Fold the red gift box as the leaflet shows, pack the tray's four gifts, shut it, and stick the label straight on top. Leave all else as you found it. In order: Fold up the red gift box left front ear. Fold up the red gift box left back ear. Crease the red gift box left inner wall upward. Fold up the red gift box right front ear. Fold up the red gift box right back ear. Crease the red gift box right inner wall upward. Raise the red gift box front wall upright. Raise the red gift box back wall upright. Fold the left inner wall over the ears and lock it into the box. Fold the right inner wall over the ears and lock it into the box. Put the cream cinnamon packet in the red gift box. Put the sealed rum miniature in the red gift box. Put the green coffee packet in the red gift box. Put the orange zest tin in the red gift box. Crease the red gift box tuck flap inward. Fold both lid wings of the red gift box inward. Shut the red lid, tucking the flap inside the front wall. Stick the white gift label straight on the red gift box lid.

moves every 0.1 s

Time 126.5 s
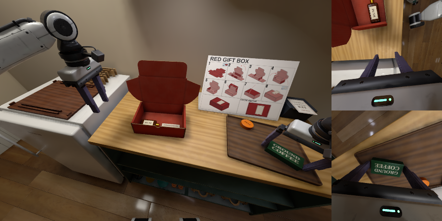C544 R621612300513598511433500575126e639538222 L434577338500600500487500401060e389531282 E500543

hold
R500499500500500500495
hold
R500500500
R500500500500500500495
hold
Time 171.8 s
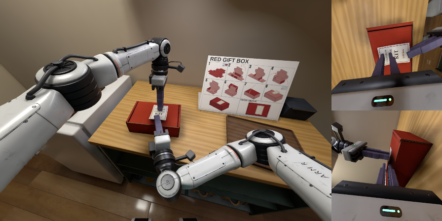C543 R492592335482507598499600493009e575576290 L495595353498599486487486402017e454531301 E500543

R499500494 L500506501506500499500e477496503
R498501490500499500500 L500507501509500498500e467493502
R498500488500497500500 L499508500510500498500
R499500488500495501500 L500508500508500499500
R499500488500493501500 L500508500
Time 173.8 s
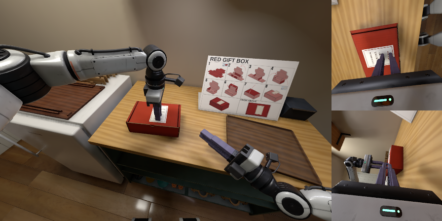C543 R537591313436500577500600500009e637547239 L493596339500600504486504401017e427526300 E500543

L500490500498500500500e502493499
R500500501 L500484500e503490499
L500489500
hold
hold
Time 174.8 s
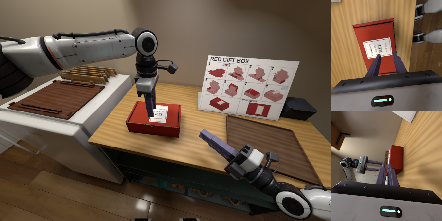C544 R537590313436500576500600500009e637547238 L485585338500600501486501401053e423521298 E500543

R500500500500500500540 L459477497499500500537
R500500500500500500540 L455483498e467492486
R500500500500500500540 L453488499499500501500
R500500500500500500535 L452489499
L452490499
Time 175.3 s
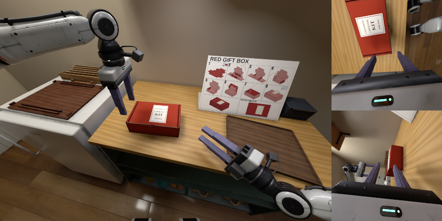C544 R537591313436500576500600500049e637547238 L460576337500600500486500401080e404518290 E500543

L452490500
L452490499
L452490499e476498480
L456491500
L462492500
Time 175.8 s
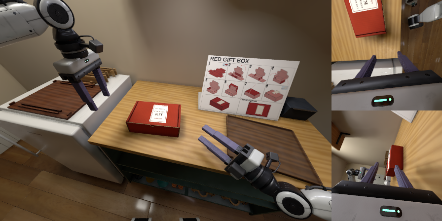C544 R537590313435500576500600500060e637547238 L435571337500600500486500401080e390518280 E500543

L474494500
L489498500
L498500500
hold
hold
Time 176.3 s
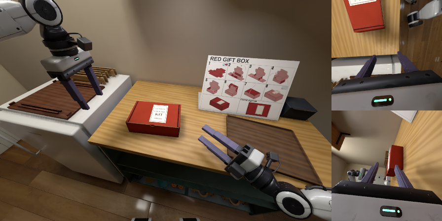C544 R537590313436500576500600500060e637547238 L430570337500600500486500401080e387519277 E500543

hold
hold
hold
hold
hold
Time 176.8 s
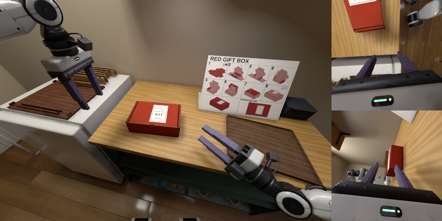C544 R537590313436500576500600500060e637547238 L430570337500600500486500401080e387519277 E500543

done
